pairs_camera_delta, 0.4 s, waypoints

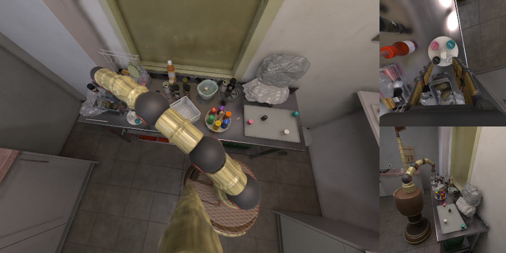R -433 -145 870, -1 36 93, -38 86 -34, 55. Base. Camera 926, 1 -36 -93

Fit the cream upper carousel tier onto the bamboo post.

position x=+3 y=+41 z=+96 rotation rx=+0.1 ry=+0.1 rz=-0.6 grip=-18 | base forward=+0 left=+0 turn_left=+0.0
